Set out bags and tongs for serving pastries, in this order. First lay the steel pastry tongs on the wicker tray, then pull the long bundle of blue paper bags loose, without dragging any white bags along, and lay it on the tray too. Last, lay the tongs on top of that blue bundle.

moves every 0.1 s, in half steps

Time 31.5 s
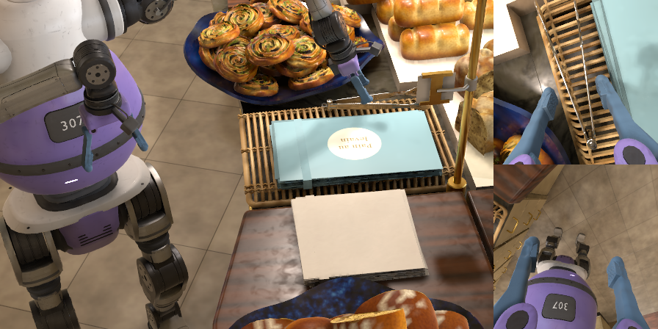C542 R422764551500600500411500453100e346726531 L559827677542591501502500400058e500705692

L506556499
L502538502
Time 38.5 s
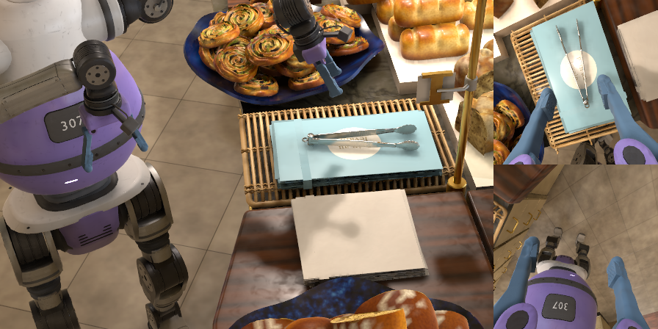C542 R422764551500600500411500453100e346725531 L536785633542591498495500400062e487686692

hold
hold
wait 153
done
